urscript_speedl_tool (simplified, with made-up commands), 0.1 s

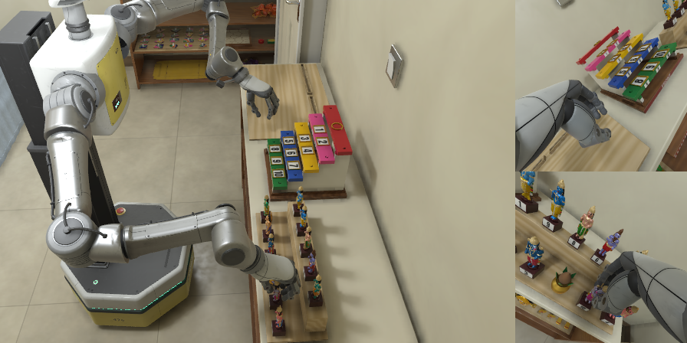R 59 959 603, 0 100 0, 100 0 7, 16, tips 16 34 134, 25 67 136, 7 67 135, -11 67 131. L 34 943 1311, 20 98 -7, -92 21 34, 27, tips 15 -29 134, 25 -72 135, 6 -73 135, -11 -73 131. Base. Camera 1045, 1 68 73, 100 -1 0

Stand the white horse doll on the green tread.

right: speedl(in_tool([0.000, 0.000, 0.000, 0.00, 0.00, 0.00]), a=5)
right: rq_move(235)
right: set_thumb([0.002, 0.013, 0.000])
right: set_index([0.000, -0.019, 0.000])
right: set_middle([0.000, -0.014, 0.000])
right: set_ring([0.000, -0.014, 0.000])
left: speedl(in_tool([0.000, 0.000, 0.000, 0.00, 0.00, 0.00]), a=5)
left: rq_move(188)
left: set_thumb([0.000, 0.000, 0.000])
left: set_index([0.000, 0.000, 0.000])
left: set_middle([0.000, 0.000, 0.000])
left: set_ring([0.000, 0.000, 0.000])
set_base([0.000, 0.000, 0.00])
